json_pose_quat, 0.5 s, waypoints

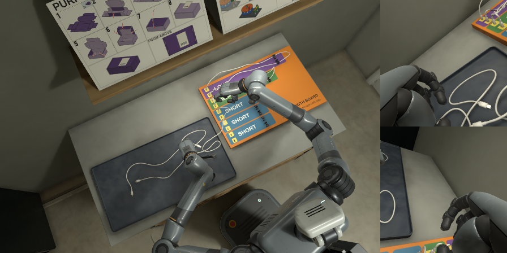R 642 -193 141, -3 24 -97, 79 60 12, 11, tips 18 27 106, 26 65 108, 6 44 74, -13 40 66. L 569 84 94, 0 -1 -100, -98 21 0, 9, tips 17 -28 108, 26 -64 109, 6 -44 75, -13 -40 67. Base. Camera 286 218 1508, 25 -14 -96, -63 -77 -5
{"right": {"position": [0.642, -0.193, 0.141], "rotation": [0.066, -0.433, -0.893, -0.101], "gripper": 0.011, "thumb": [0.018, 0.027, 0.106], "index": [0.026, 0.065, 0.108], "middle": [0.006, 0.044, 0.074], "ring": [-0.013, 0.040, 0.066]}, "left": {"position": [0.569, 0.084, 0.094], "rotation": [0.003, 0.630, -0.776, 0.004], "gripper": 0.009, "thumb": [0.017, -0.028, 0.108], "index": [0.026, -0.064, 0.109], "middle": [0.006, -0.044, 0.075], "ring": [-0.013, -0.040, 0.067]}, "base": [0.000, 0.000, 0.000]}

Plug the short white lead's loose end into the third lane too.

{"right": {"position": [0.601, -0.212, 0.172], "rotation": [0.173, -0.644, -0.726, -0.169], "gripper": 0.013, "thumb": [0.018, 0.026, 0.107], "index": [0.026, 0.067, 0.109], "middle": [0.006, 0.044, 0.075]}, "left": {"position": [0.564, 0.085, 0.047], "rotation": [-0.032, 0.628, -0.777, -0.014], "gripper": 0.010, "thumb": [0.017, -0.029, 0.108], "middle": [0.006, -0.044, 0.074], "ring": [-0.013, -0.040, 0.066]}}
